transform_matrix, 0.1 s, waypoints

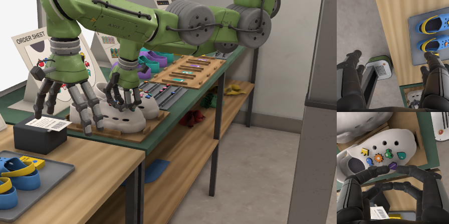R 492 145 88, 21 -13 -97, -90 37 -24, 10, tips 19 -13 131, 18 13 132, -18 6 128, -18 -6 128. L 415 594 227, 0 -1 -100, 97 -26 0, 126, tips 18 74 147, 18 -74 147, -18 -74 147, -18 74 147. Base. Camera -87 1448 626, 28 -89 -36, -95 -32 4
right matrix: -0.384 -0.899 0.210 0.492 -0.922 0.365 -0.125 0.145 0.036 -0.242 -0.970 0.088; gripper: 0.010; thumb: 0.019 -0.013 0.131; index: 0.018 0.013 0.132; middle: -0.018 0.006 0.128; ring: -0.018 -0.006 0.128
left matrix: 0.262 0.965 -0.001 0.415 0.965 -0.262 -0.005 0.594 -0.005 0.001 -1.000 0.227; gripper: 0.126; thumb: 0.018 0.074 0.147; index: 0.018 -0.074 0.147; middle: -0.018 -0.074 0.147; ring: -0.018 0.074 0.147
base: 0.000 0.000 0.000

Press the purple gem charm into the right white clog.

right matrix: -0.384 -0.898 0.213 0.493 -0.923 0.365 -0.123 0.142 0.033 -0.244 -0.969 0.082; gripper: 0.000; thumb: 0.019 -0.005 0.126; index: 0.018 0.003 0.127; middle: -0.018 0.002 0.126; ring: -0.018 -0.003 0.127
left matrix: 0.267 0.964 0.000 0.414 0.964 -0.267 -0.005 0.594 -0.005 0.001 -1.000 0.227
